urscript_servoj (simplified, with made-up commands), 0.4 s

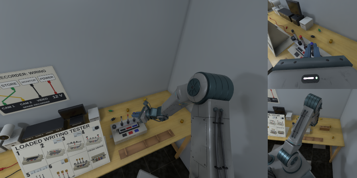R joints -12 42 14 119 101 43 21, 461 369 927, 4 85 -53, 100 -5 -1, 8. Torso joints 548. Base. Camera 3 183 1571, 72 29 -63, 38 -93 0
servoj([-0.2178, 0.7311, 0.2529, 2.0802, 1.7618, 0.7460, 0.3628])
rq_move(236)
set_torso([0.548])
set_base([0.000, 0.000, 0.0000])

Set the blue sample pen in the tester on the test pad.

servoj([-0.2162, 0.7303, 0.2522, 2.0832, 1.7619, 0.7475, 0.3603])
rq_move(180)
set_base([0.000, 0.000, -0.0003])
